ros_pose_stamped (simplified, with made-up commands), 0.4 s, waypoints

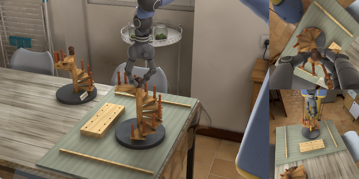R 692 -28 1045, 6 4 -100, 69 72 7, 14, tips 0 -18 176, 15 19 178, -15 17 178. Base. Camera -166 1087 1735, 55 -69 -46, -79 -61 -3
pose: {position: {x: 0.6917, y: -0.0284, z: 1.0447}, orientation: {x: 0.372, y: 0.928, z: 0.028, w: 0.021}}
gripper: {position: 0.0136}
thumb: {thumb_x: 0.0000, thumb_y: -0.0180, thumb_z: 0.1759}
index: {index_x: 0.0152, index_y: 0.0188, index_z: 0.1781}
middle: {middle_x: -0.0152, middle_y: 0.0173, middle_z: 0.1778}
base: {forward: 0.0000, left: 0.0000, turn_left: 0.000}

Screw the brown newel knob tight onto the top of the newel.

pose: {position: {x: 0.6903, y: -0.0261, z: 1.0444}, orientation: {x: 0.574, y: 0.818, z: 0.022, w: 0.025}}
gripper: {position: 0.0004}
thumb: {thumb_x: 0.0000, thumb_y: -0.0082, thumb_z: 0.1721}
index: {index_x: 0.0152, index_y: 0.0095, index_z: 0.1750}
middle: {middle_x: -0.0152, middle_y: 0.0102, middle_z: 0.1753}
base: {forward: 0.0000, left: 0.0001, turn_left: 0.000}
